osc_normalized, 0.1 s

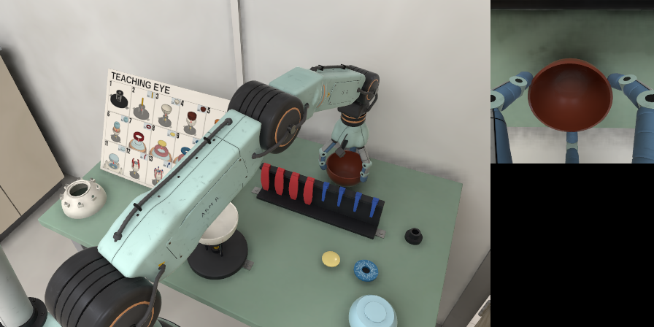R 660 -100 860, 0 -1 -100, 41 91 -1, 107, tips 0 -65 147, 52 29 147, -52 30 147. Base. Camera -131 -339 1646, 58 42 -70, 54 -84 -6

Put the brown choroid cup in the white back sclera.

[0.000, 0.000, 0.000, 0.000, 0.000, 0.000, -0.27, 0.000, 0.000, 0.000, 0.000, 0.000, 0.000, 0.000, 0.000, 0.000, 0.000, 0.000, 0.000]
